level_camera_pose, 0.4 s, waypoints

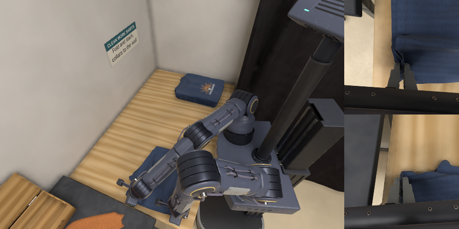R -260 955 322, -47 87 15, 22 -5 97, 4. L -14 955 239, -2 99 13, 35 -11 93, 7. Base. Camera 980, -3 74 67, 100 5 0
R435739331453587515522495597004 L496739310498599513535489593007 B500500500

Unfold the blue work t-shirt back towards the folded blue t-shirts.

R436730336452586514523497597000 L498730315500599516535485593002
